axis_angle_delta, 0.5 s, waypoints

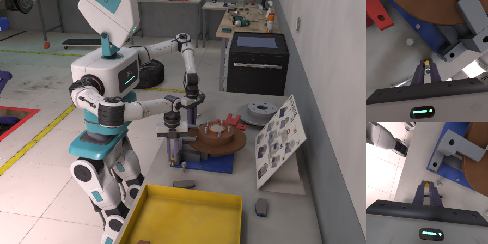R 408 -175 77, 0 0 -100, 94 35 0, 16. L 393 203 41, 0 0 -100, -49 -87 0, 16. Base. Camera 797 -1351 909, -25 85 -47, 96 28 0

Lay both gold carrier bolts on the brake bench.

right position: 0.0 -0.3 -3.4; rotation: -0.02 -0.03 -1.00 11.2; gripper: 0.0
left position: 0.0 0.0 -0.5; rotation: 0.12 0.25 0.96 0.1; gripper: 2.8
